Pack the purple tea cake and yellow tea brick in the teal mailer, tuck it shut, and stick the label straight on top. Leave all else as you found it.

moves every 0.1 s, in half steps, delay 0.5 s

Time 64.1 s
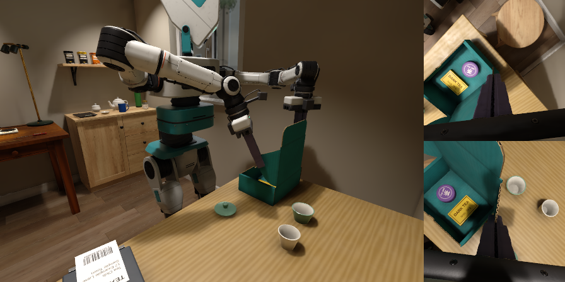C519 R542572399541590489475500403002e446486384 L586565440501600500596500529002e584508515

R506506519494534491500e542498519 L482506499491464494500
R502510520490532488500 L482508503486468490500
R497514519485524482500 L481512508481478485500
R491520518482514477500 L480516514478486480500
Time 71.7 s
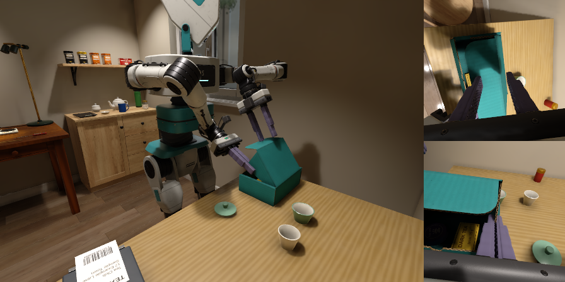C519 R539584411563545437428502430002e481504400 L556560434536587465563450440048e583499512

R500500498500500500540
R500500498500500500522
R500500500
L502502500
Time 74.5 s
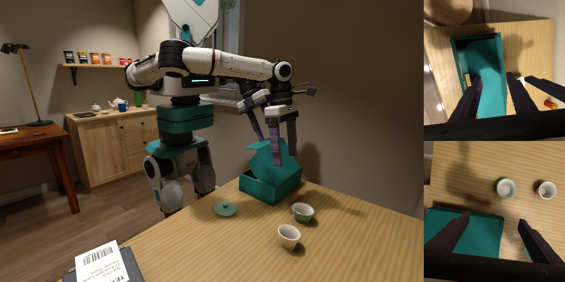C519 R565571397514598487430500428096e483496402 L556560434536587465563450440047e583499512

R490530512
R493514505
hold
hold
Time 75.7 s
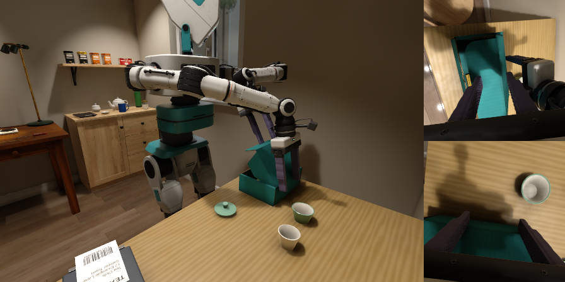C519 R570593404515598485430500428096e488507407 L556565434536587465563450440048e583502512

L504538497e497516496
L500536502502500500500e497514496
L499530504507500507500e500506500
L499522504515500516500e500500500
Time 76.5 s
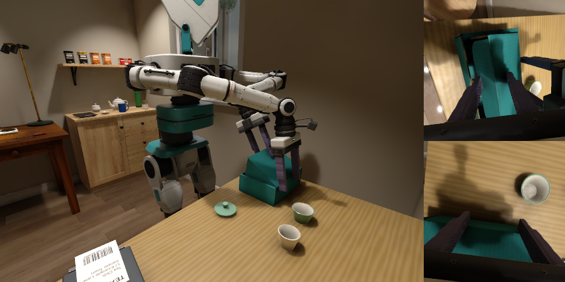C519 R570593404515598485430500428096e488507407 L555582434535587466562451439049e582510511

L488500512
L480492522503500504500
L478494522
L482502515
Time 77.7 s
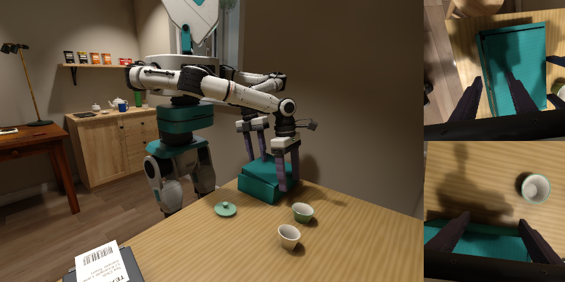C519 R570594405515598485430500428096e488507407 L549589440520596480569472433048e582513511

hold
R501458492500498500470 L495462507
R495418483496492499500 L499422514e510452510
R464418470491484498500 L535422516
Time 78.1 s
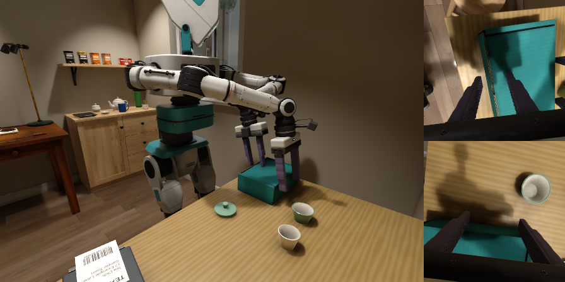C519 R570593405515598485430500428096e488507407 L549593440520596480569472433048e582515511

R430446462487478498500 L577452519
R412466453486474499500 L599476518505500505500
R408476452484474501500e411458445 L605488517510500510500
R404484453484474503500e410462455 L603496520515500516500
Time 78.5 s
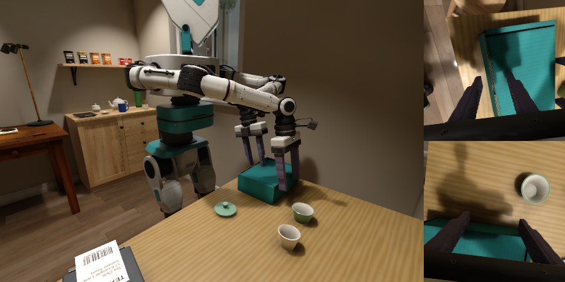C519 R570587403516598485431500427096e486502405 L548587441520596481569472433048e583510512

R404488453482474503500 L603498520520500519500
R404492453482474503500 L603500518517500517500
R404494453482474503500 L596502513512500512500
R404494455482476503500 L559502510507500507500
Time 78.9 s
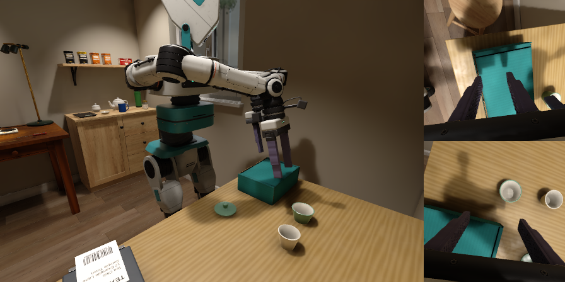C519 R555576395521595478445493417088e468492391 L565578446517597483570476433048e588506525

R402496455482476503500 L519500503
R402498455482476503500e389498494 L502500500
R404500455480476504500e391508502
R407500456481476506500e381534507
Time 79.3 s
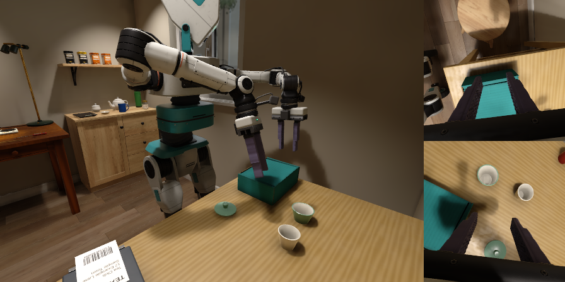C519 R535573385526592470463481409066e446487384 L587577450504600495572494431048e588506527

R405502456481478506500e373554517
R403502457479478506500e374554531
R402502455479478506500
R405504456479478506500
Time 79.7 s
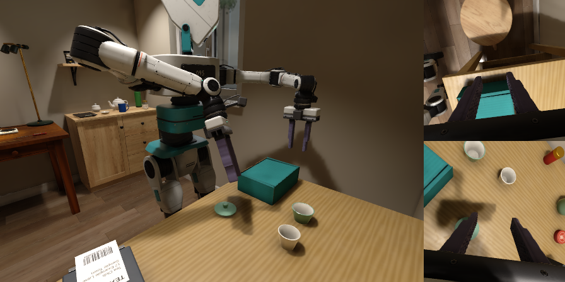C519 R513572375531587462480467408066e421488382 L592578450502600497572497431048e588506527

R407504456479480506500
R404504455479480508500
R404506455477480508500
R404506455477480508500
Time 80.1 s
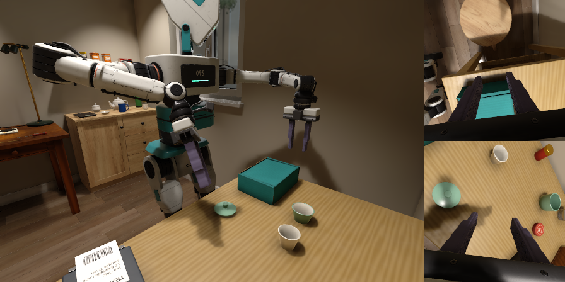C519 R493572365536582455498453412066e393499389 L592577450502600497572497431048e588506527

R404506455477480510500
R404506455477480510500
R406508454477482508500
R406510452477482508500
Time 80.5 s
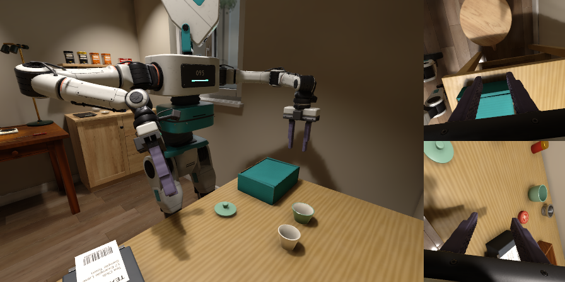C519 R472573355540576449514440422066e370509407 L592578450502600497572497431048e588506527

R412508455479484508500
R446504471487492506500
R482500491
hold
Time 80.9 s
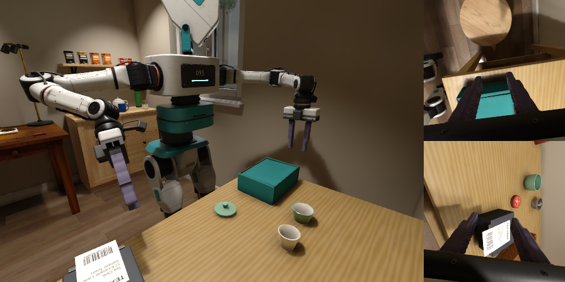C519 R451574345543569442529429436066e358511425 L592578450502600497572497431048e588506527

hold
hold
hold
R515518481
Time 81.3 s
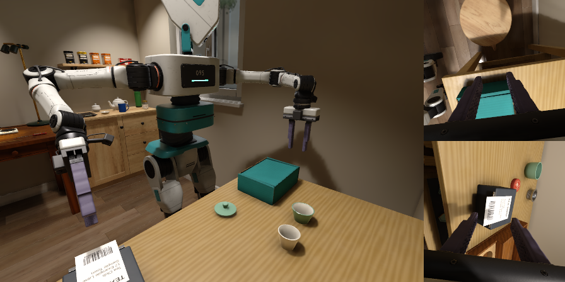C519 R436576338545564438538423448066e356507430 L592578450502600497572497431048e588506527

R528534464
R527536460
R523532469
R518526476
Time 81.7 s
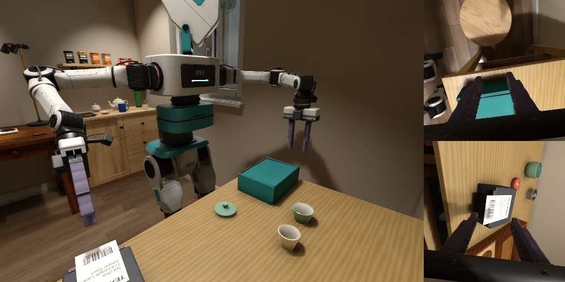C519 R436576338545564438538423448066e356507430 L592578450502600497572497431048e588506527

R514520479
R508512488
hold
hold
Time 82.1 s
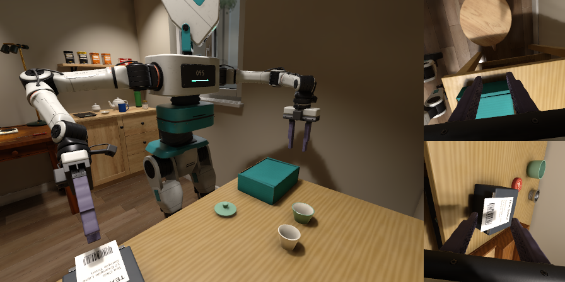C519 R442583331545564438538423448066e361510420 L592578450502600497572497431048e588506527

R500500500500500500460
R500500498500500500460
R500500500500500500460
hold
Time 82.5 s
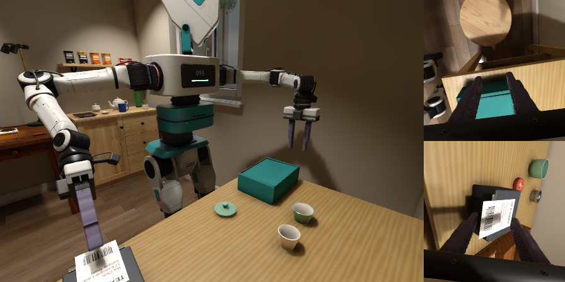C519 R444586328545564438538423448066e363511416 L592578450502600497572497431048e588506527

R500500500500500500460
R503494493500500498461
R501502496500500500500
R500500500
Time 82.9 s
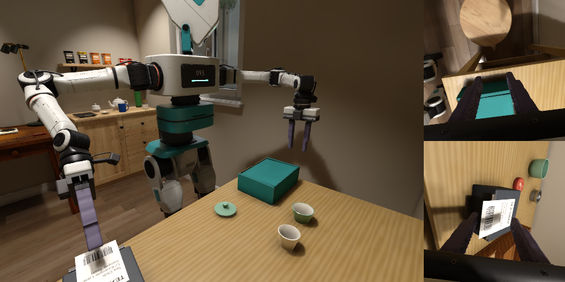C519 R444586328545564438538423448060e363511416 L592578450502600497572497431048e588506527

hold
hold
hold
hold
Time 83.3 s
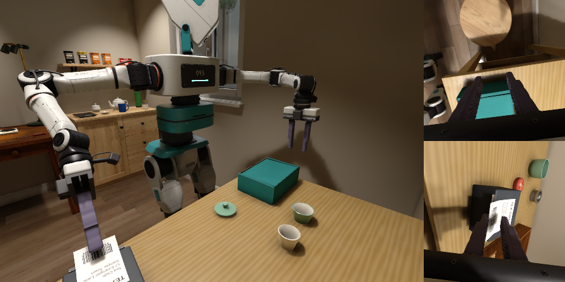C519 R444586328545564438538424448003e364510416 L592578450502600497572497431048e588506527

R492476512e489500518
R487450519e478490535
R485436519e478486537
R489438516e483488532
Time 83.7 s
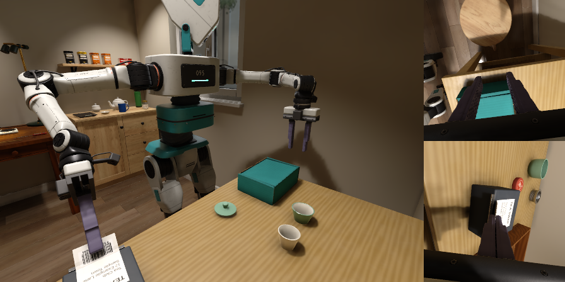C519 R444586327545564438538423448000e364510416 L592578450502600497572497431048e588506527

R489440516e482488534
R489440518e484492533
R493436520
R504434524
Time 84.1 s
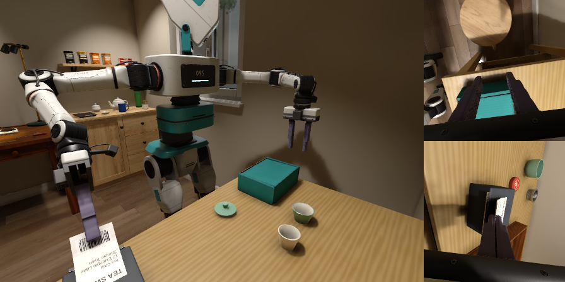C519 R442577330545564438538423448000e360509421 L592577450502600497572497431048e588506527

R535446536
R568456547
R586468549500498500500
R591478551502496502500e525506447
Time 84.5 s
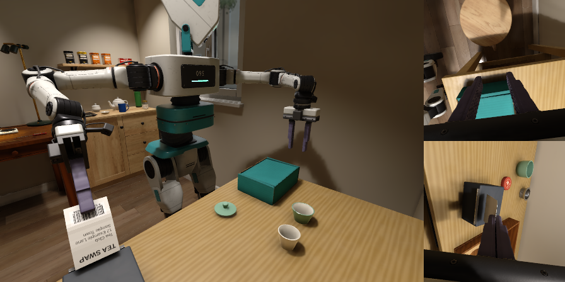C519 R440563334545564438538423448000e357507428 L592578450502600497572497431048e588506527

R591484554502494502500e532506439
R589488555502494502500
R590492557502494502500
R590496557502494502500
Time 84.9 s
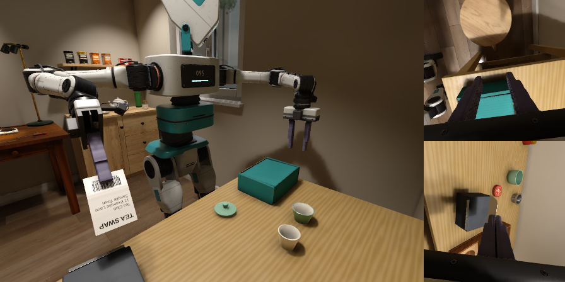C519 R452553344545564438538424448000e358507426 L592578450502600497572497431048e588506527

R590498559502494502500
R590500559502494502500
R588502561502494502500
R586504561502494502500
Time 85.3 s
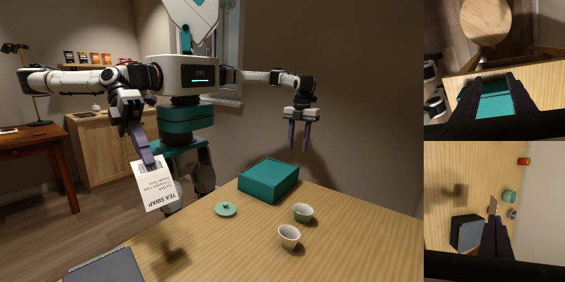C519 R472550356547566441542425448000e367506411 L592578450502600497572497431048e588506527

R587506563502492502500e613484441
R585508564e617482448
R583508564502494500500e621488462
R583510566502494502500e625492471
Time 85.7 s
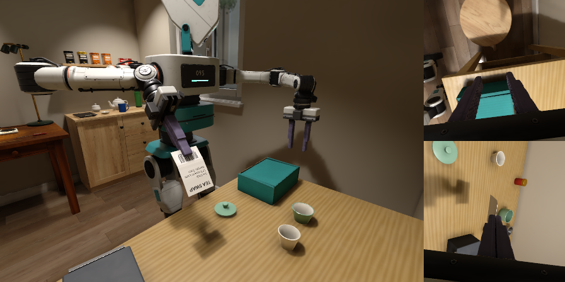C519 R491550369548568444545427449000e385503393 L592578450502600497572497431048e588506527

R583512566502492502500e627498485
R582516568502492502500e626500497
R580516571
R578516569502496500500
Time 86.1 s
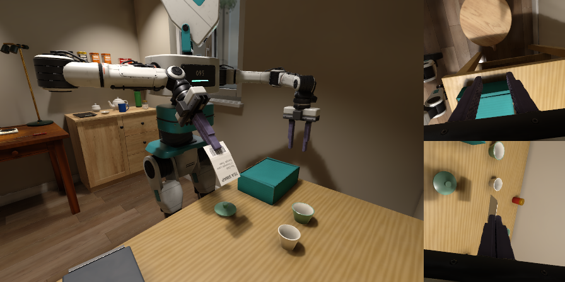C519 R510552383550569448548428450000e411500382 L592578450502600497572497431048e588506527

R576516569
R574518572500498500500
R576520573
R575522574e601510551
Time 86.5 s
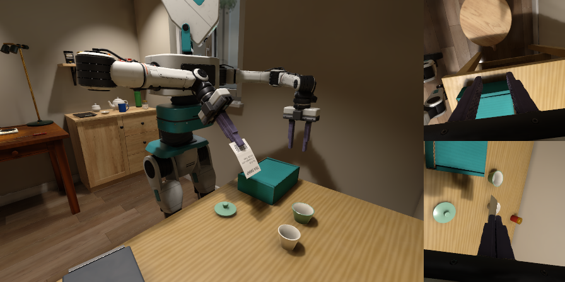C519 R528555398551570451551429451000e438500380 L592578450502600498572497431048e588506527

R572522572
R566520569
R540512543
R513504514
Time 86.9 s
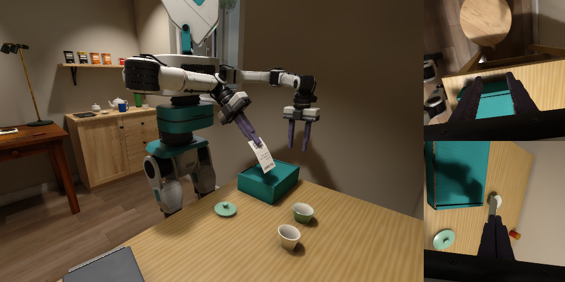C519 R544559413551571451551429451000e463503388 L592578450502600497572497431048e588506527

hold
hold
hold
hold
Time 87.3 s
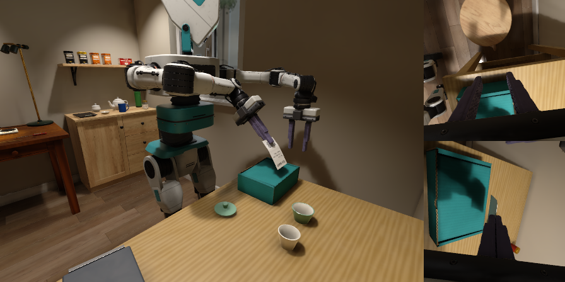C519 R558563427551571451552429451000e480506399 L593578450502600497572497431048e588506527

R500522500 L500500500500500500479
R498542500
R493542505
R488534512
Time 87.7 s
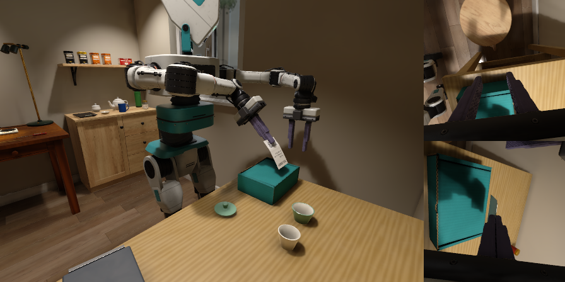C519 R558563427552571452551429452000e480506399 L592578450502600497572497431048e588506527

R483532517
R481532518 L495500495
R482534515 L468506469
R486536513 L438510440e482500436
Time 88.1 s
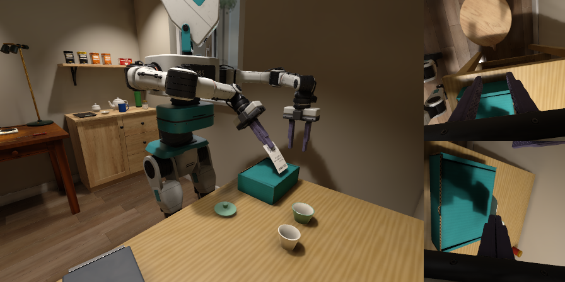C519 R557570427552571451551429452000e480509399 L592578450502600497572497431031e588506527

R490536510 L424510427502498498500e474498423
R493534505 L421506425e467502419
R496528503 L424508427e464506423
R496524503 L426514428498498500500e458508428
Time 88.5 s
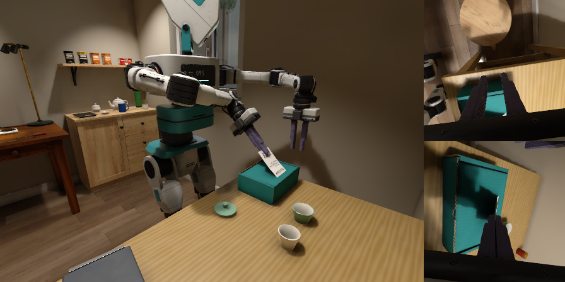C519 R553577431552571452551429452000e481514400 L590578448502600497572497431027e588507524

R498514502 L441536442
L456552457498500500500
L476552480
R500500500 L495534493
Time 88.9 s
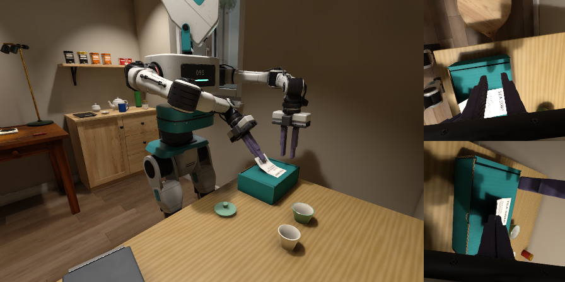C519 R552584432552570451551429452000e481518402 L573580431503600498573497431027e581507507

L502516500
hold
hold
hold
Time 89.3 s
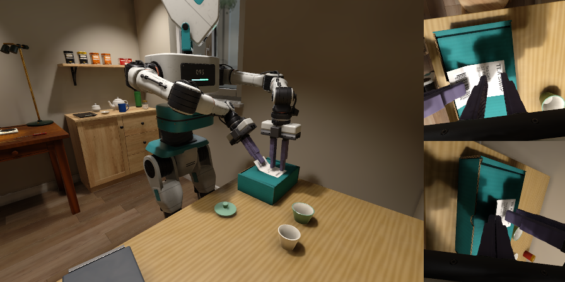C519 R551586433552571452551429452000e481519402 L563589422503600498573497432027e573512497

R500498500500500500515
hold
hold
hold
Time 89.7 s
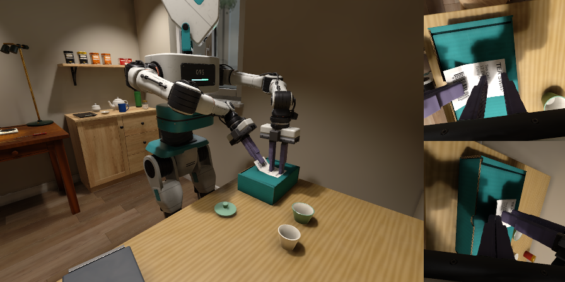C519 R551586433551571452551429451000e481519402 L563590422502600498573497432027e573513497

hold
hold
hold
hold
R497496505
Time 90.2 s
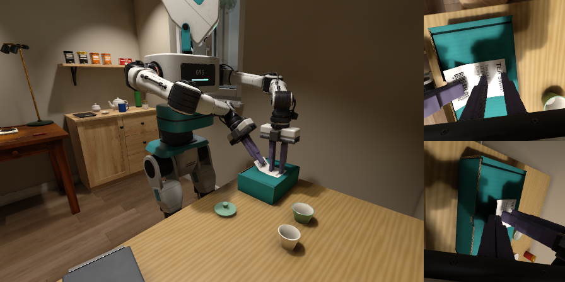C519 R551586433551571452552429451000e481519402 L563590422502600498573497432027e573513497

R490486510
R480476514e506476497
R466466512e505460495
R452464503e498444488 L500506502
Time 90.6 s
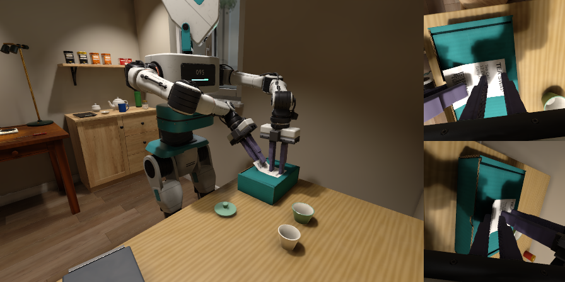C519 R552586432552571451551429451015e481519402 L563590422502600498573497432027e573513497

R439468477e477442474 L500486502
R431474454e451454452 L495466507e507476505
R430480440 L474462525e518470521
R438486438 L453480545
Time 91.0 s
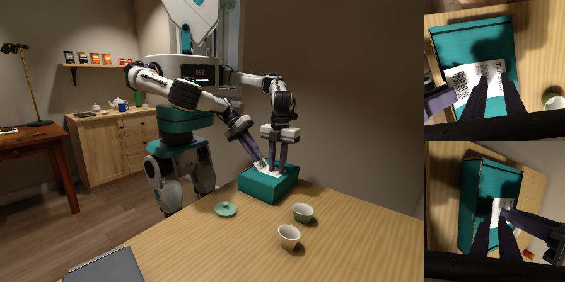C519 R547581435552571452551429452015e482514402 L563590422502600498573497432027e573513497

R462492460 L461512540
L478534522
L492540510
L498530502
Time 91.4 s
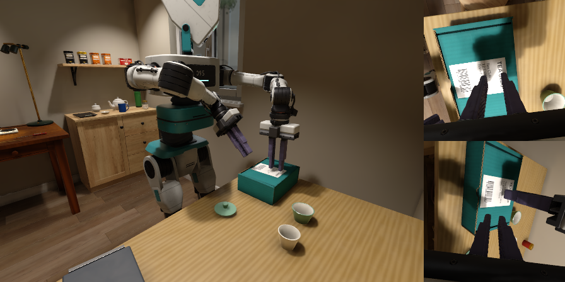C519 R533574427552571452551429451015e472504393 L560585424503600497573496432027e575509499

L500516500
hold
hold
hold
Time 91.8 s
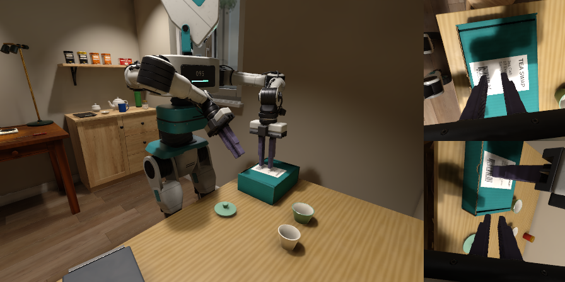C519 R528573422552571452552429451015e465502389 L555590430503600497573496432027e577512502

hold
hold
R502502498
hold
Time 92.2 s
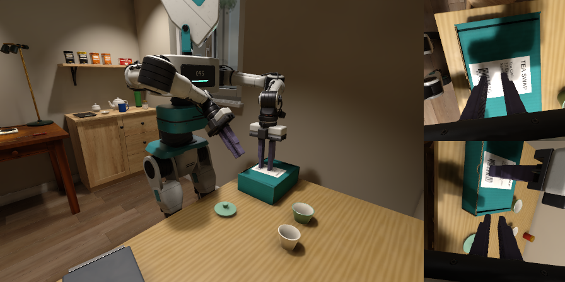C519 R528573422552571452551429451015e466502389 L555590430503600498573496432027e577513502

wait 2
R500500498500500500530 L503468506500500500518
L509430515
L528422540
L545446567e540466572
L557464579e540474584
L558472581e534484587
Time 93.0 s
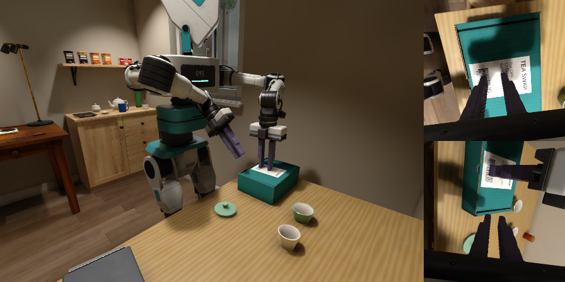C519 R528574422551571452551429451015e465502389 L555588431503600498573497432027e577512502

L558472581e526488587
L553476578e519486582
L533486549
L511496516
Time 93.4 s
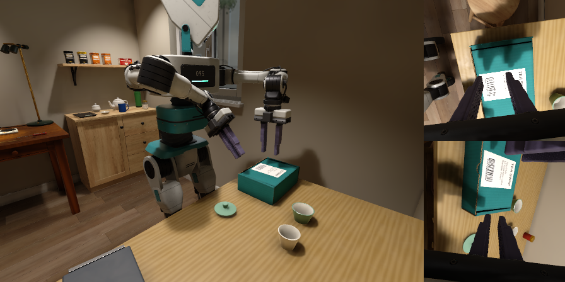C519 R528573422552571452551429452019e465502389 L563575443503600497573496432045e585504516

hold
hold
hold
hold
